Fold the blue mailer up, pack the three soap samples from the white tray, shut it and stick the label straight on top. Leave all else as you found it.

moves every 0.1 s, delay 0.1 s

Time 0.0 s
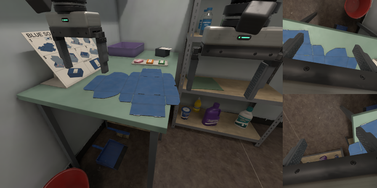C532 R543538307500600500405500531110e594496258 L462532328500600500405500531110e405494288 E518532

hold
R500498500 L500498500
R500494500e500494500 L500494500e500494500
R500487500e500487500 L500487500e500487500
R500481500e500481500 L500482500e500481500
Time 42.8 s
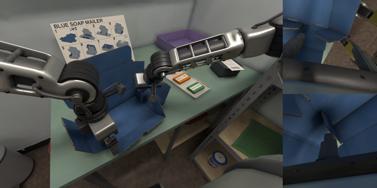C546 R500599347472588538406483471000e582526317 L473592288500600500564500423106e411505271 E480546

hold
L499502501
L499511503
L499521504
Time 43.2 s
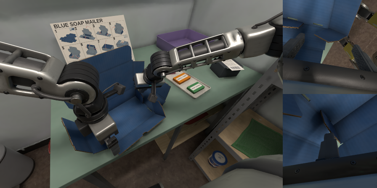C546 R500599347472588538406483471000e582526317 L473594289500600500564500423106e411506272 E480546

L499525504500499500500
L498523505
L494511509
L491498513
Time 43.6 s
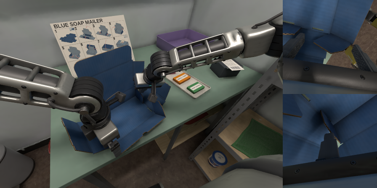C546 R500599347472588538406483471000e582526317 L472602291500600500564500423106e411511274 E480546

L489492515e493495494
L488491516500500500493e494495494
L486493517e493498494
L486496518500500501493e494500496
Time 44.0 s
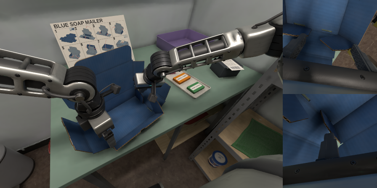C546 R500599347472588538406483471000e582526317 L466597298500600500564500423093e408510272 E480546

L487499517e494501497
L488502515500500500497e496502498
L489504513e497503499
L491505511e498503500
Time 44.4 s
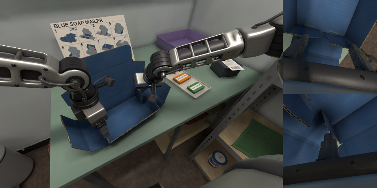C546 R500599347472588538406483471000e582526317 L463597303501600499564499423091e406511271 E480546

R500507503 L494504507e499502500
R498504505 Le500501500
R496501508
R495499509498500499500 L499503501501500501500
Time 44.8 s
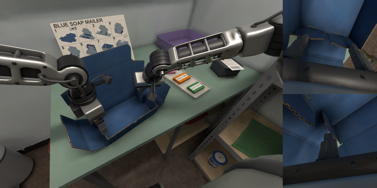C546 R499598349473589537406484471000e581525317 L461597304501600499564499423090e406511270 E480546

R495497507498499499500
R497493506498500498500
R501480502497500499500e500486498
R508465499494499501500 L499504500
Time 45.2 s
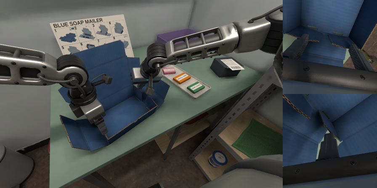C546 R498593350474591534406484471000e580522317 L461597304501600500564499423091e406511270 E480546

R524460497485498503500 L499506500
R538462499476497506510 L500509500
R545472507471496508507 L500511499
R546486516471495508508 L500513499
